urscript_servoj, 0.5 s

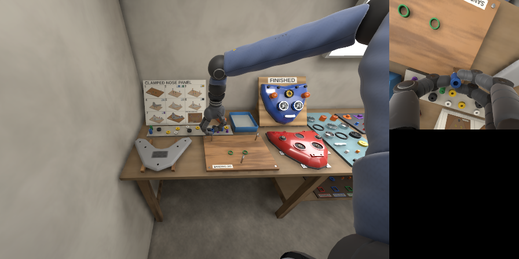R joints 121 37 -126 114 -66 16 63, 712 -219 87, 1 0 -100, -15 99 0, 7, tips 0 -16 159, 15 15 160, -15 12 160. Torso joints 623. Base. Camera 141 -20 599, 76 -13 -64, -17 -99 0
servoj([2.1165, 0.6504, -2.1960, 1.9829, -1.1523, 0.2714, 1.1062])
rq_move(243)
set_thumb([0.000, -0.016, 0.159])
set_index([0.015, 0.015, 0.160])
set_middle([-0.015, 0.012, 0.160])
set_torso([0.623])
set_base([0.000, 0.000, 0.0000])

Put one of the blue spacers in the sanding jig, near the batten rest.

servoj([2.1006, 0.6511, -2.1978, 1.9842, -1.1459, 0.2551, 1.1078])
rq_move(255)
set_thumb([0.000, -0.014, 0.158])
set_index([0.015, 0.012, 0.159])
set_middle([-0.015, 0.011, 0.159])
set_base([0.000, 0.000, 0.0001])
